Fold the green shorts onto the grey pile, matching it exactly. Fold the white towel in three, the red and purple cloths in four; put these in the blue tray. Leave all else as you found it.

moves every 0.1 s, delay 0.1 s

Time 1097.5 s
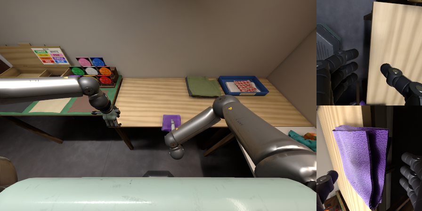C552 R523678337500558582500582442104t500438645i523560647m500560647r477560646e567584316 L433645336500599514500486599037t500528645i523474647m500474646r477474647e375544293 E500552

R501504502e487493504
R500502502e488493505
R500500504e489491505
R501500504e489491505
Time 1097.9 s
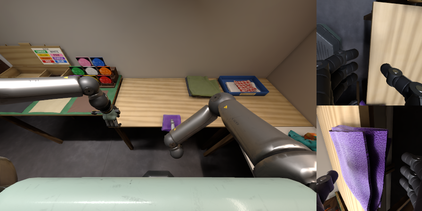C552 R523679338500558582500582442104t500438645i523560647m500560647r477560646e563581318 L433645336500599514500486599037t500528645i523474647m500474646r477474647e375544293 E500552

R501500504e489491505
R500500505e490491504
R500499505
R501499504
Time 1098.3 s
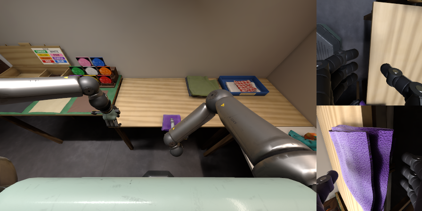C552 R523680341500558582500582442104t500438645i523560647m500560647r477560646e560578319 L433645336500599514500486599037t500528645i523474647m500474646r477474647e375544293 E500552

R501499504
R501500505
R501500505
R500499505
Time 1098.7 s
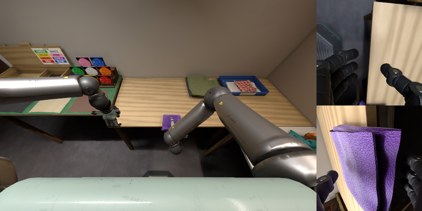C552 R523680343500558582500582442104t500438645i523560647m500560647r477560646e557575320 L433645336500599514500486599037t500528645i523474647m500474646r477474647e375544293 E500552

R500499505
R501499504
R501499504e499493503
R501498504e503494502
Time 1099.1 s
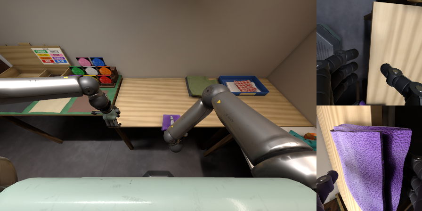C552 R523680346500558582500582442104t500438645i523560647m500560647r477560646e556573320 L433645336500599514500486599037t500528645i523474647m500474646r477474647e375544293 E500552

R501498504e503494503
R501499504e503495502
R501499504e502496501
R500498505e504495502
